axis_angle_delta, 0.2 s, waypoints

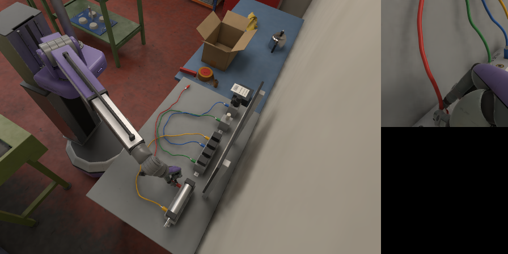R 832 -279 55, 58 -35 -73, 1 91 -42, 0, tips 17 44 120, 16 63 122, 7 33 70, -8 28 64, -16 31 56. Base. Camera 927 -569 1126, -13 50 -86, 91 40 10

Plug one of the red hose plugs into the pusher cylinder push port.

position: -0.2 -0.1 0.1; rotation: -0.09 0.94 0.33 0.2; gripper: 0.0; thumb: 0.0 1.3 -0.7; index: 0.3 -2.0 -0.7; middle: 0.0 0.0 0.4; ring: -0.1 0.0 0.3; little: 0.0 0.0 0.3
base: 0.0 0.0 0.0
